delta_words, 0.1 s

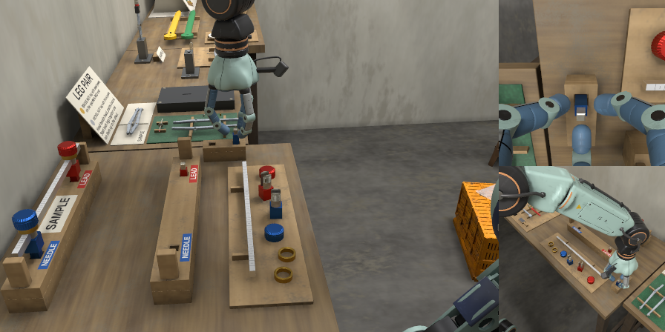R -39 411 859, 0 100 0, -46 0 -89, 25, tips 0 -21 147, 18 11 146, -18 10 146. Camera 477, -2 50 86, 100 3 0

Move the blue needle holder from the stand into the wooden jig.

R down 9 tipaway 0 close 9t500505499i496498500m504498500
